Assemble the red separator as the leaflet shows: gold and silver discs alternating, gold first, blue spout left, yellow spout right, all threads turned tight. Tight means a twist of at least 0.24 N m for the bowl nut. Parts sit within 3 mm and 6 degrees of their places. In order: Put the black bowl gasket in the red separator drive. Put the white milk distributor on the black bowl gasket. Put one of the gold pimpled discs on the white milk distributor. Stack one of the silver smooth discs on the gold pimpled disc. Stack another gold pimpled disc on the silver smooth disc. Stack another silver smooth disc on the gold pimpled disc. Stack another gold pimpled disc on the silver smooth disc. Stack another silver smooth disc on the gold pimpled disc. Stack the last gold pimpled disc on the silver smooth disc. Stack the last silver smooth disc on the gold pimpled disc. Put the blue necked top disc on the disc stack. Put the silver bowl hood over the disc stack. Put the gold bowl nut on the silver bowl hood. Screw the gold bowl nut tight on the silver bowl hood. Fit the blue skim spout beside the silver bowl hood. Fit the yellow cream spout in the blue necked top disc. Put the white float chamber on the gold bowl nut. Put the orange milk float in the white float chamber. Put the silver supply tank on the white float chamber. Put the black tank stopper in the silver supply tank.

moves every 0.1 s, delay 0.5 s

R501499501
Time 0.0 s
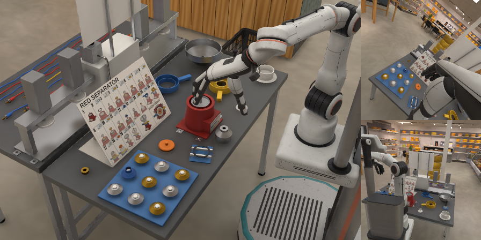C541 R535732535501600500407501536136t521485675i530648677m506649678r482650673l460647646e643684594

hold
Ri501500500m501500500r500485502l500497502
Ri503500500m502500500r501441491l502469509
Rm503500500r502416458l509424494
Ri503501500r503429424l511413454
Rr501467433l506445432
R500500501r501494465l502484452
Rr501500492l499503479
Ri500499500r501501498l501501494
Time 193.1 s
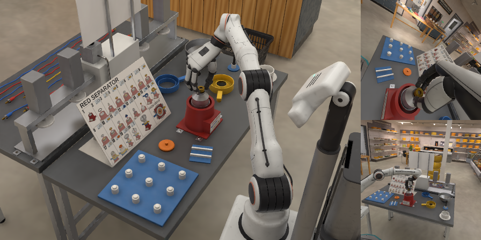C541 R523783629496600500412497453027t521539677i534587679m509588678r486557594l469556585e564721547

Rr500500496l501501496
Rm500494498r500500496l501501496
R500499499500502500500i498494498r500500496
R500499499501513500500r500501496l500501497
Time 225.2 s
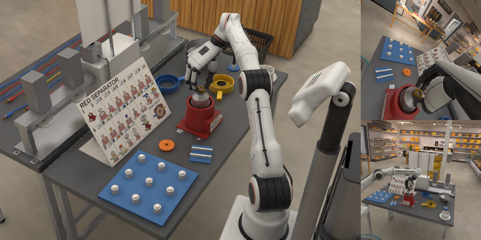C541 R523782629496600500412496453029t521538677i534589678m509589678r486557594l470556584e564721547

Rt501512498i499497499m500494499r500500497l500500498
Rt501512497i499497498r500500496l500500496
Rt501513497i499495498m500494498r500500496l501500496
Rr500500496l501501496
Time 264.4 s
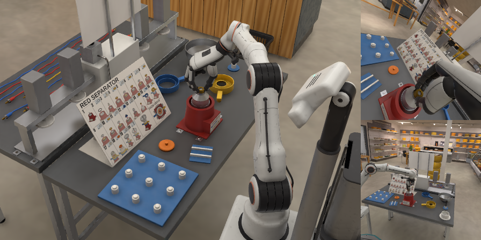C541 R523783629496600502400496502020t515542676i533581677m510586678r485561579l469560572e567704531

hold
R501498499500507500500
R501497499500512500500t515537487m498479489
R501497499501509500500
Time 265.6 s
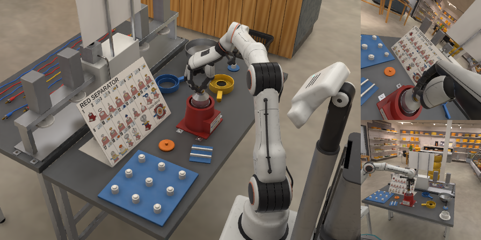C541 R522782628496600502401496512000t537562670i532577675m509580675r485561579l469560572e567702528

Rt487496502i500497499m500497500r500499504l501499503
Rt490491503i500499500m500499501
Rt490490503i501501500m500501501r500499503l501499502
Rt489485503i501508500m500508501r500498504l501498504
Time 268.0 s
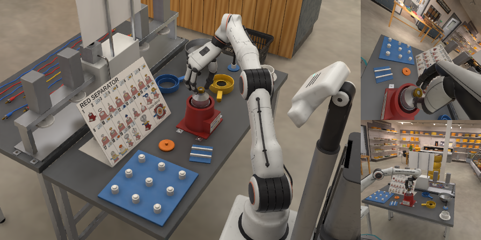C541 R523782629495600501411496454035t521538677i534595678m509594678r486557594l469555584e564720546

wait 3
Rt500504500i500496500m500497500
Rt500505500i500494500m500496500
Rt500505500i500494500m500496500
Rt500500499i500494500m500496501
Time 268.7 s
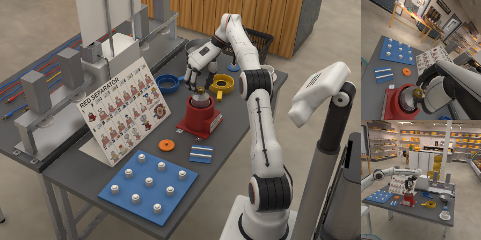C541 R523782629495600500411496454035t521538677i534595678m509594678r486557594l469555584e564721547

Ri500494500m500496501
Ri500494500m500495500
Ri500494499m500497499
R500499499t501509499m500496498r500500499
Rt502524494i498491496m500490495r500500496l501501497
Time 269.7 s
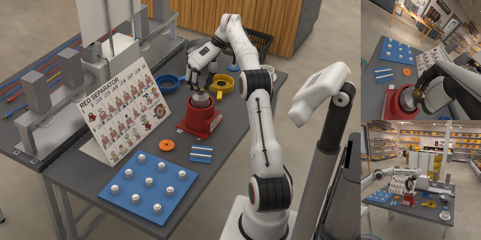C541 R523782629495600500411496454024t521539676i534583678m509587678r486557594l469555584e564721547

Rt502535487r500501496l500501497
R499499499500501500500
R499500499500506500500i496484494r500501496l500501497
R499500500501511500500
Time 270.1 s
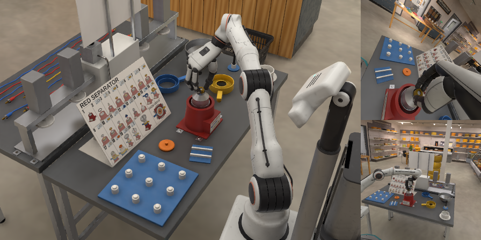C541 R524782629495600500411496454020t523543676i534583678m509587678r486557589l470556579e564721547

R499500500501513500500
R499501500501514500500t501534488i497486495m499480491r499502498l500501498
R499505501501515500500t503525490m499485492
R500505501501515500500
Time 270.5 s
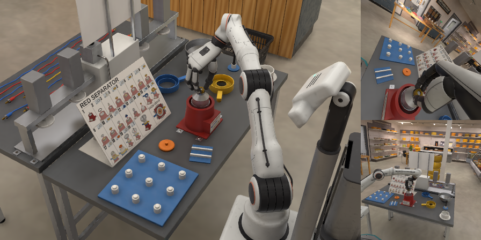C541 R524782629496600500411496455019t523543676i534581677m509586678r486558584l470558576e564720547

R500505501501515500500t505527489i498490495m499484492r500502499
R500505502501515500500
R500505502501515500500
R501505502502514500500
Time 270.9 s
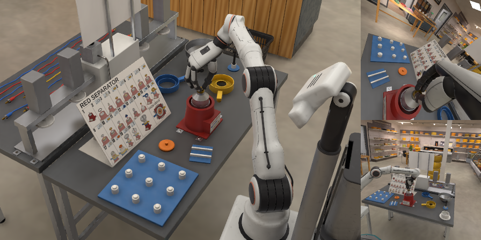C541 R523781628496600501404496472007t521551674i533576676m509584678r486559581l469559573e566713541

R501504503502511500500
R501504503501507500500
R501504504501506500500
R501504503501506500500
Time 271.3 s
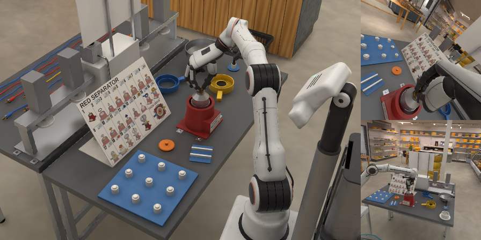C541 R523781628497600501400497494006t517552673i533574675m509585677r486561579l469559572e567706534

R501505501501506500500
R501505501500506499500
R501504502500505499500
R501504502500505500500
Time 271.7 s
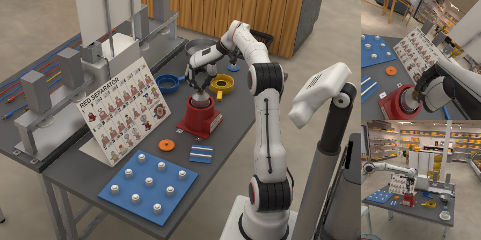C541 R523781628496600502400496509006t515552673i533573675m509585677r486561579l469559572e567702529

R502504501501506500500
R502504501501506499500
R501504501500506499500
R502504501500505500500
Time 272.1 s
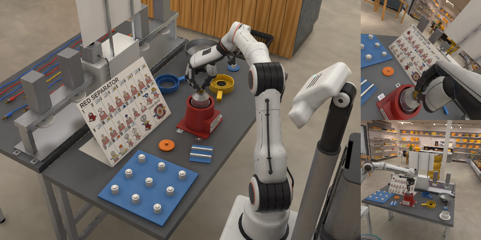C541 R523781628497600503402496517006t515552673i533574675m509584677r486561579l469559572e568700526

hold
R502504501500502499500
hold
hold
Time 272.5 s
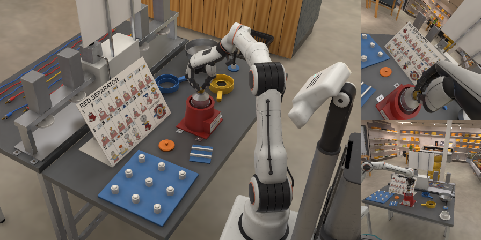C541 R523781629497600503403496524006t514552673i533574675m509584677r486561579l469559572e568699524

R500500500500500500500
hold
hold
hold
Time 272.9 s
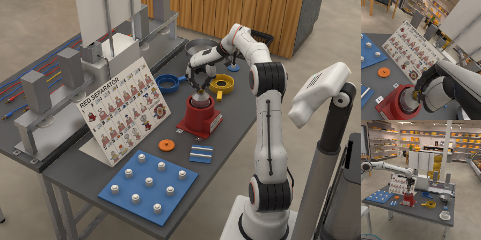C541 R523781629497600503404496528006t514552673i533574675m509584677r486561579l469559572e568698523

R500499499500500500500
hold
hold
hold
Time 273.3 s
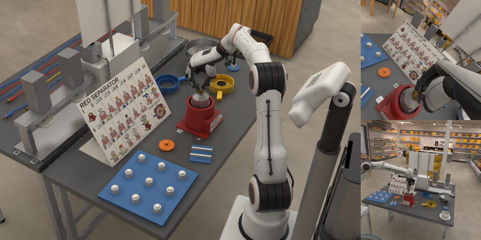C541 R523781629497600503404496527006t514552673i533574675m509584677r486561579l469559572e568698523

Rm499484493
Rt510520493i498496498m499488495r500499502l501499502
Rt508505499i499507501m499498498l501499504
Rt507489503i501515503m500508501r500495509l501498507
Rt507486503i502516502m500511501r500498507l501498507
Rt504484503i501514502m501511502r500499506
Rt503487502m500505501r500500503l500499502
Rt501496501m500501500r500500503l500500502
Rt499501500r500500503l500500502
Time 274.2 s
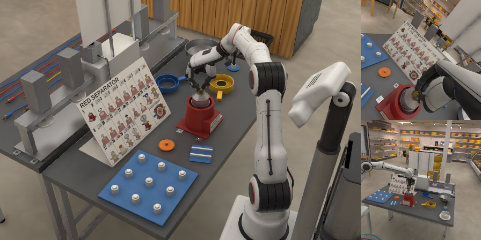C541 R523781629497600503404496527007t515552673i533576675m509584677r486560581l469559574e568698523

Rt499504500r500500503l500500502
Rr500500503l500500502
R500501499500489499500
R501503500500472499500r500500501l501499501
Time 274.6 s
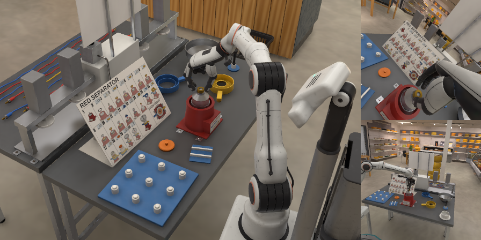C541 R523781629497600503404496527037t522536677i534594678m509595678r486558589l470556581e568698523

R502505501500463500500l501499501
R502503501499463501500
R500501499498467500500
R499500498498471500500
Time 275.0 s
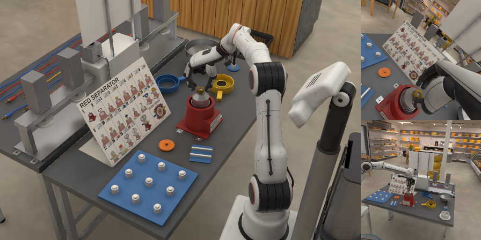C541 R523781629497600503404496527036t522538677i534595678m509595678r486557593l469556583e568698523

R499500499498483500500
hold
R500499498499499499500t499501499
R500499498
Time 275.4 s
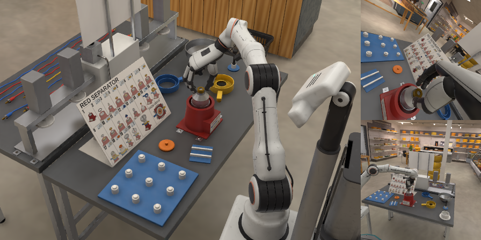C541 R523782629496600503402496479035t522538677i534595678m509595678r486557594l470555584e566710537

hold
hold
hold
hold
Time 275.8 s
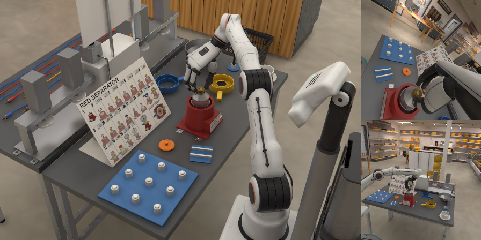C541 R523783629495600501412496453036t522538677i534595678m509595678r486557594l470555585e564721547

hold
R501499499
Rt500502500
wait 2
Rt500501500i500499500
Rt500499500i500495500m500495500
hold
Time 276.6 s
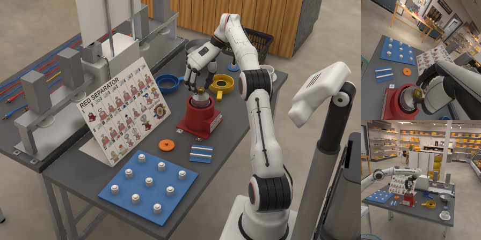C541 R523783629496600501412496453036t521538676i534595678m509595678r486557594l470555585e564721547

Ri500495500m500495500
Ri500495500m500495500
Ri500495500m500495500
Ri500495500m500495500
Ri500495500m500499500
Ri500497500
Rt501515497i499493498m500493497r500500498l500500498
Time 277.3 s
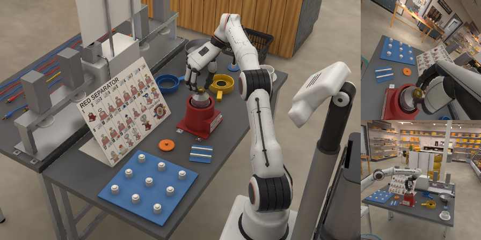C541 R523783629496600501412496453031t521537677i534590678m509590678r486557594l470555584e564721547

Rt502526493i498489495m499488495r500500496l501500496
Rt502523494i498490496
Rt502525493i497488496m499488495r500500496l501501496
Ri497489496r499500496l501501496
Rr499500496
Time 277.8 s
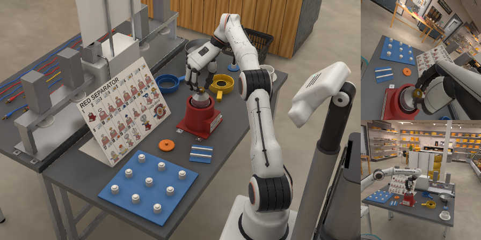C541 R523782629496600501412496453026t521537677i534584679m509586678r486557594l470555584e564721547

Rt503529491i497486495m499485494r500501496l500501497
R500499499500504500500t503533489i497484494m499483493r500501496l500501497
R500499499500510500500t504534488m499483492r500501496l500501497
R500499499500513500500r500501496l500501497
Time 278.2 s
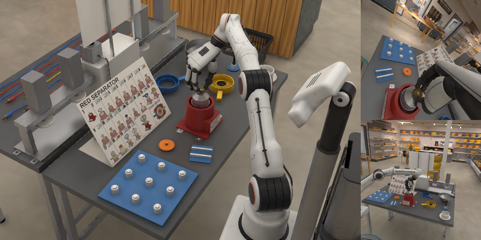C541 R523783629496600501412497453022t521541676i534583678m508585678r486557589l470556580e564721547

R500499500501514500500t504527491i498487495m500486493l500501497
R500499500501515500500t503523493i498490496m501487494r499502497l500501498
R500499500501515501500t503524493i497489496m500486494l500501499
R500498500501515501500t505528491i497488495m500484493r499502499
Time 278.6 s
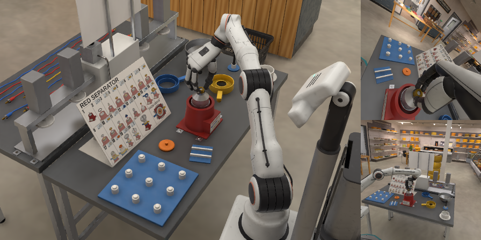C541 R523783629496600500410497457021t520541676i533582678m508585678r486558584l470557575e564720546

R500498500501515500500t506532489i496486494m499482491r500502499
R500499500501515500500t508533488i496485494m499481491
R501499499502515500500
R501499499502515500500t510533488i497485494
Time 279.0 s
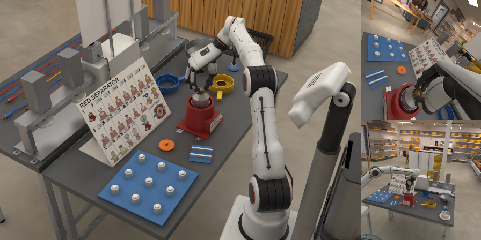C541 R523783629497600500403497477021t519542676i534582677m509586678r486559580l469559572e566713540

R500499500501515500500
R500501500501515500500t511530490
R501505499501514500500t506525492i498488496m500483493
R501505499501511500500
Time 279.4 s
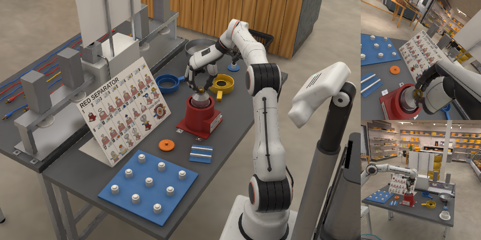C541 R523783629497600501400497500020t516542675i533582677m508586678r486561579l469559572e567706534

hold
hold
R500500500
Rt508525490i497489495
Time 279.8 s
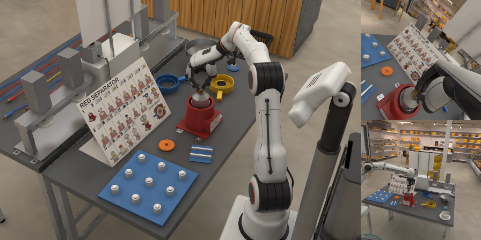C541 R523781629497600503402496522007t518552673i533577675m508583677r486561579l469559572e568700526

hold
hold
hold
R500499499
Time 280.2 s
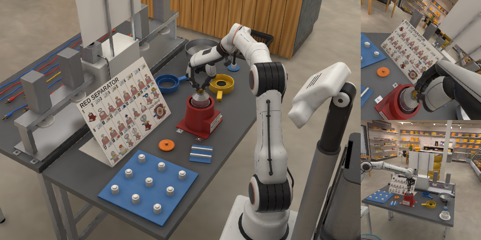C541 R523781629497600504404496529006t517552674i533576676m509583678r486561579l469559572e568698523

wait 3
Rt507524491i498490496m498484492r499500500
Rt506513496i499498499m499492495r500498503l501498503
Rt505496501i501511501m500505498r500497509l501497508
Rt504487502i501518502m501512500r501495510l502496509
Rt504485503i501517502m500513501r500498510l501498509
Rt502485502i500510501r500500506
Rm500502500r500500503
Rt500499500r500500502
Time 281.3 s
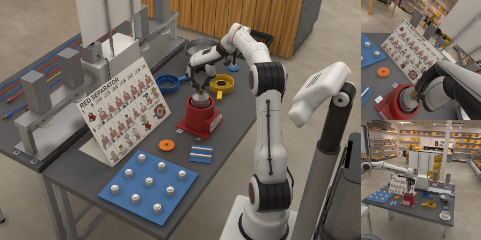C541 R523781629497600504404496528006t517552674i533576676m508582678r486561580l469559572e568698523

Rt499502500m500499500
Rt499503500
R501500499500495500500i500499500
R501503498500479500500
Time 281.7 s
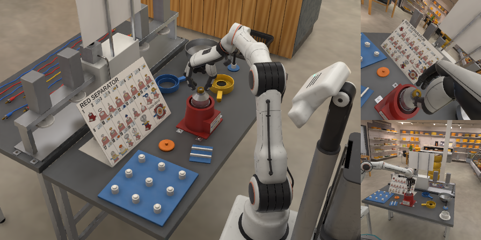C541 R523781629497600503404496529035t522538677i534594678m509595678r486557592l470555583e568698523

R502505499499465500500
R502504500499463500500
R501502499498465500500
R500500498498467500500
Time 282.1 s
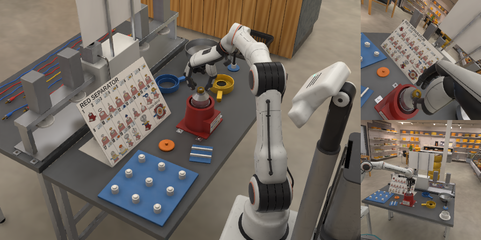C541 R523781629497600503404496529036t521537677i534595678m509595678r486557594l470555584e568698523

R500500499498476499500
R499500499498490499500
hold
hold
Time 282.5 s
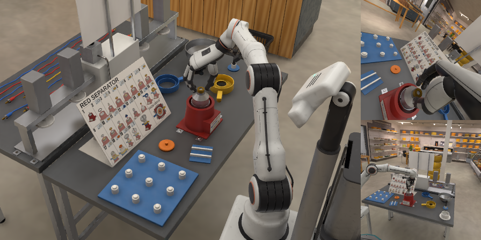C541 R523782629496600503401496486035t521538677i534594678m509594678r486557594l470555584e567708536

hold
hold
Rt500505500i500496500m500496500
Rt500500501
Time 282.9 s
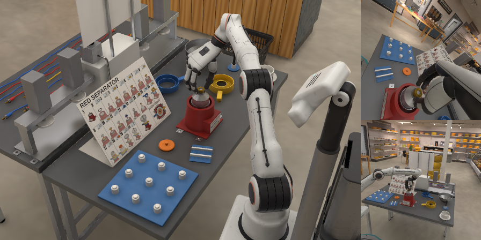C541 R523782629495600501412497453035t521538677i534594678m509594678r486557594l470555584e564721547

Rt500499500i500496500m500496500
Ri500496500m500496500
Rt500500499i500496500m500496500
R501499499i500495500m500496500
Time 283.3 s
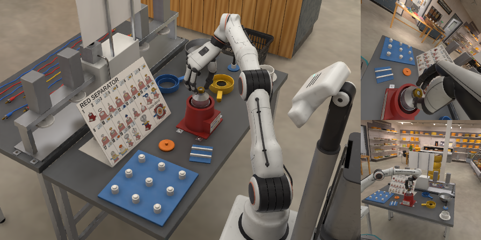C541 R523783629496600500412496453035t521538677i534594678m509594678r486557594l470555584e564721547

Ri500495500m500496500
Ri500495500m501500500
Rt501507499i499497499m500497499r500500499
Rt502521495i498491497m499491496r500501496l500501497
Rt503532490i497486494m499485493r500500496l501500496
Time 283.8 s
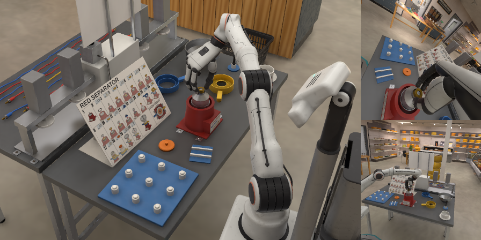C541 R523783629496600500412496453029t521538677i534588678m509588678r486557594l470555584e564721547

Rt502524493i498488496m499488495r500500496l501501496
Rt502524493i498487496m500486495r500500496l501501496
Rr500500496
Rr500501496l500501497
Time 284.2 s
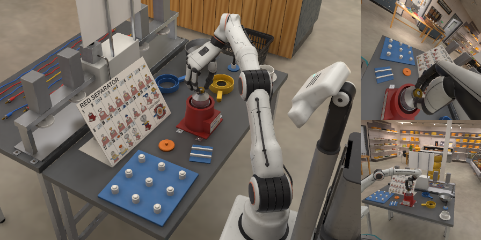C541 R523783629496600500412496453025t521539676i534584678m509587678r486557593l470555584e564721547

Rt502525493r500501496l500501497
hold
R500499499500504500500r499501496l500501497
R501499499500509500500
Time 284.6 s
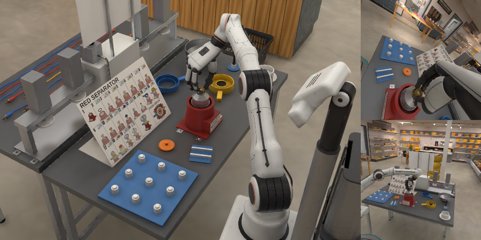C541 R523783629496600500412496453022t522541676i534583678m509586678r486557588l470557579e564721547

R501499499501513500500
R501499499501515500500m498486494r500502498l500501498
R501499499501515500500t504528491i497487495m498484492
R501500500501515500500t505532489i497486494m498482491
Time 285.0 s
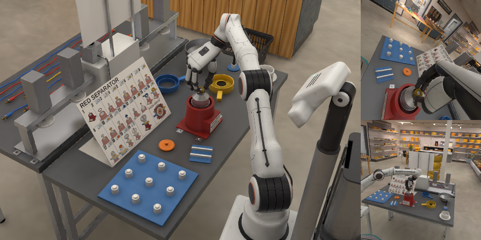C541 R523782629496600500411496454022t522541676i534583678m510586678r486558583l470558575e564721547

R500499500501515501500t506534488i496484494m499480491r499502499
R500499500501515501500m500480491
R500499500502515500500t509534488
R500499500502515500500
